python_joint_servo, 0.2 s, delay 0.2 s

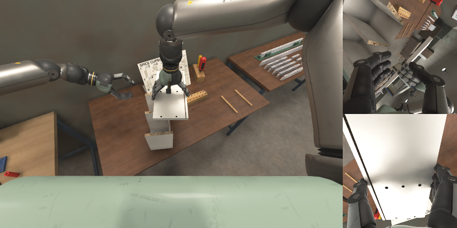R joints 114 8 -112 94 -69 21 85, 522 8 408, 2 2 -100, 0 100 2, 126, tips 0 -83 141, 23 79 143, 0 79 144, -23 79 143. L joints 100 65 -120 98 -21 42 -89, 565 206 402, 13 -85 -51, 58 -35 73, 40, tips 0 29 145, 23 -28 147, 0 -28 147, -23 -28 146. Torso joints 924. Base. Head 0 57. Camera 126 3 857, 54 0 -84, 0 -100 0
right.servo_j([1.988, 0.139, -1.947, 1.632, -1.210, 0.367, 1.491])
right.gripper.move(0.126)
right.move_thumb(0.000, -0.083, 0.141)
right.move_index(0.023, 0.079, 0.143)
right.move_middle(0.000, 0.079, 0.144)
right.move_ring(-0.023, 0.079, 0.143)
left.servo_j([1.747, 1.143, -2.089, 1.711, -0.362, 0.730, -1.545])
left.gripper.move(0.040)
left.move_thumb(0.000, 0.029, 0.145)
left.move_index(0.023, -0.028, 0.147)
left.move_middle(0.000, -0.028, 0.147)
left.move_ring(-0.023, -0.028, 0.146)
torso.move(0.924)
base.move(0.000, 0.000, 0.000)
head.move(0.001, 1.000)

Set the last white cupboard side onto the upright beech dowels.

right.servo_j([1.990, 0.141, -1.945, 1.636, -1.211, 0.366, 1.494])
right.move_thumb(0.000, -0.035, 0.150)
right.move_index(0.023, 0.053, 0.151)
right.move_middle(0.000, 0.049, 0.152)
right.move_ring(-0.023, 0.055, 0.150)
left.servo_j([1.447, 1.015, -1.945, 1.510, 0.087, 0.978, -1.723])
left.move_index(0.023, -0.027, 0.147)
left.move_ring(-0.023, -0.027, 0.146)
